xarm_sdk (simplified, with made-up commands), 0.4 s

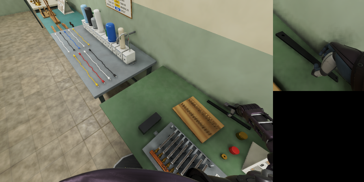R 451 -575 23, -1 -2 -100, 72 -70 0, 19, tips 14 17 90, 14 61 91, 5 36 62, -8 34 56, -18 33 50. Base. Camera 123 2 656, 59 4 -80, 6 -100 0
arm.set_servo_cartesian([451.1, -574.6, 23.0, 179.8, 1.1, 45.7])
arm.set_gripper_position(199)
arm.move_thumb(13.6, 17.0, 90.4)
arm.move_index(13.8, 61.0, 91.4)
arm.move_middle(5.3, 36.0, 62.1)
arm.move_ring(-8.3, 33.6, 56.0)
arm.move_little(-17.6, 33.2, 49.9)
base.move(0.0, 0.0, 0.0)

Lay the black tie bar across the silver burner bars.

arm.set_servo_cartesian([449.6, -574.1, 16.5, 180.2, 1.1, 45.7])
arm.set_gripper_position(214)
arm.move_thumb(13.6, 17.2, 90.4)
arm.move_index(13.7, 62.2, 91.5)
arm.move_middle(5.3, 37.1, 62.1)
arm.move_ring(-8.5, 33.7, 55.4)
arm.move_little(-17.3, 33.2, 49.9)
